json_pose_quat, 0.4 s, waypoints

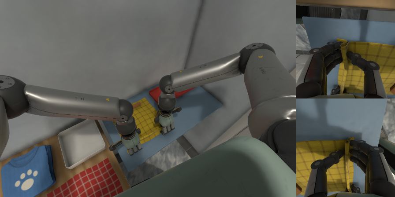R 396 -237 16, -3 -1 -100, -99 -14 3, 11, tips 0 -12 141, 23 17 145, 0 17 145, -23 17 145. L 364 -45 16, -2 0 -100, 99 16 -2, 6, tips 0 10 141, 23 -14 144, 0 -13 144, -23 -14 145. Base. Head -23 52. Camera 123 -31 704, 56 -24 -79, -39 -92 0
{"right": {"position": [0.396, -0.237, 0.016], "rotation": [0.013, 0.755, -0.655, -0.010], "gripper": 0.011, "thumb": [0.000, -0.012, 0.141], "index": [0.023, 0.017, 0.145], "middle": [0.000, 0.017, 0.145], "ring": [-0.023, 0.017, 0.145]}, "left": {"position": [0.364, -0.045, 0.016], "rotation": [0.005, -0.648, -0.761, 0.007], "gripper": 0.006, "thumb": [0.000, 0.010, 0.141], "index": [0.023, -0.014, 0.144], "middle": [0.000, -0.013, 0.144], "ring": [-0.023, -0.014, 0.145]}, "base": [0.000, 0.000, 0.000], "head": [-0.400, 0.911]}

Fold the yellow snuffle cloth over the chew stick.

{"right": {"position": [0.401, -0.236, 0.014], "rotation": [0.011, 0.755, -0.656, -0.009], "gripper": 0.001, "thumb": [0.000, -0.007, 0.140], "index": [0.023, 0.011, 0.144], "middle": [0.000, 0.011, 0.144], "ring": [-0.023, 0.012, 0.144]}, "left": {"position": [0.369, -0.043, 0.015], "rotation": [0.005, -0.648, -0.762, 0.005], "gripper": 0.000, "thumb": [0.000, 0.005, 0.140], "index": [0.023, -0.009, 0.144], "middle": [0.000, -0.009, 0.144], "ring": [-0.023, -0.009, 0.144]}}
